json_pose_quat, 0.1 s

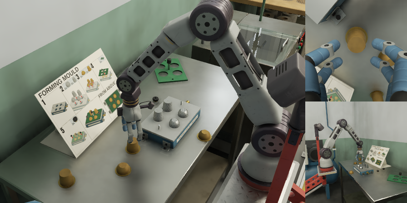R 769 91 88, 1 0 -100, -76 65 0, 54, tips 18 -35 147, 18 35 147, -18 35 147, -18 -35 147. Base. Camera 185 892 981, 42 -68 -60, -85 -52 0
{"arm": {"position": [0.769, 0.091, 0.088], "rotation": [0.003, -0.421, 0.907, -0.001], "gripper": 0.054, "thumb": [0.018, -0.035, 0.147], "index": [0.018, 0.035, 0.147], "middle": [-0.018, 0.035, 0.147], "ring": [-0.018, -0.035, 0.147]}, "base": [0.000, 0.000, 0.000]}

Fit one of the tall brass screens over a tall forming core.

{"arm": {"position": [0.768, 0.091, 0.079], "rotation": [0.004, -0.421, 0.907, 0.000], "middle": [-0.018, 0.036, 0.147], "ring": [-0.018, -0.034, 0.147]}}
